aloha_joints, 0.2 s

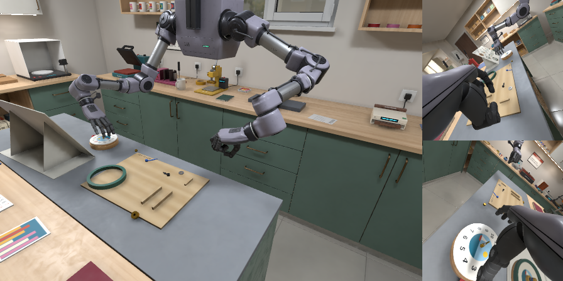R joints 23 12 81 50 -104 -84, 497 -258 957, 0 0 -100, -3 100 0, 96, tips 15 -34 109, 28 126 110, 5 127 111, -18 127 108, -44 121 88. L joints -17 67 103 120 -52 -78, 380 381 1023, 14 -31 -94, -40 85 -34, 10, tips 15 -29 108, 22 -64 109, 5 -44 74, -11 -40 66, -27 -38 59. Torso joints 775. Base. Camera 976 811 1453, -70 -55 -46, -63 78 2
[-0.303, 1.164, 1.805, 2.099, -0.916, -1.368, 0.10, 0.015, -0.029, 0.108, 0.022, -0.064, 0.109, 0.005, -0.044, 0.074, -0.011, -0.040, 0.066, -0.027, -0.038, 0.059, 0.408, 0.212, 1.415, 0.866, -1.813, -1.465, 1.00, 0.015, -0.034, 0.109, 0.028, 0.126, 0.110, 0.005, 0.127, 0.111, -0.018, 0.127, 0.108, -0.044, 0.121, 0.088, 0.775, 0.000, 0.000, 0.000]

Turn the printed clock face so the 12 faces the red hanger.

[-0.302, 1.163, 1.805, 2.099, -0.917, -1.368, 0.10, 0.015, -0.029, 0.108, 0.022, -0.063, 0.109, 0.005, -0.044, 0.074, -0.011, -0.039, 0.066, -0.027, -0.038, 0.059, 0.406, 0.206, 1.395, 0.853, -1.796, -1.477, 1.00, 0.015, -0.034, 0.109, 0.028, 0.125, 0.111, 0.005, 0.127, 0.112, -0.019, 0.127, 0.108, -0.043, 0.120, 0.088, 0.775, 0.000, 0.000, 0.000]
